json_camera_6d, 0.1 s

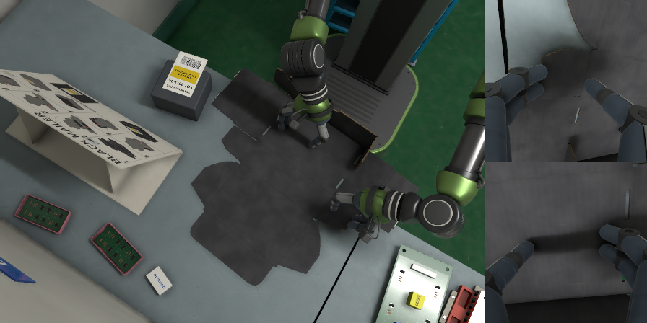R 142 -72 1072, -18 46 87, -78 -60 16, 72, tips 0 -44 145, 12 44 147, -12 45 147. L 238 122 981, -34 27 90, -80 -58 -13, 42, tips 0 29 146, 12 -28 146, -12 -33 148. Base. Camera 1812, 1 -32 -95
{"right": {"position": [0.142, -0.072, 1.072], "rotation": [-0.595, 0.652, -0.470, -0.784, -0.601, 0.158], "gripper": 0.072, "thumb": [0.000, -0.044, 0.145], "index": [0.012, 0.044, 0.147], "middle": [-0.012, 0.045, 0.147]}, "left": {"position": [0.238, 0.122, 0.981], "rotation": [-0.491, 0.766, -0.414, -0.801, -0.584, -0.131], "gripper": 0.042, "thumb": [0.000, 0.029, 0.146], "index": [0.012, -0.028, 0.146], "middle": [-0.012, -0.033, 0.148]}, "base": [0.000, 0.000, 0.000]}

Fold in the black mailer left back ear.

{"right": {"position": [0.142, -0.070, 1.080], "rotation": [-0.595, 0.653, -0.468, -0.783, -0.603, 0.154], "gripper": 0.073, "thumb": [0.000, -0.048, 0.146], "index": [0.012, 0.044, 0.147], "middle": [-0.012, 0.041, 0.147]}, "left": {"position": [0.229, 0.109, 0.965], "rotation": [-0.529, 0.764, -0.369, -0.782, -0.608, -0.139], "gripper": 0.027, "thumb": [0.000, 0.030, 0.146], "index": [0.012, -0.028, 0.146], "middle": [-0.012, -0.022, 0.146]}, "base": [0.000, 0.000, 0.000]}
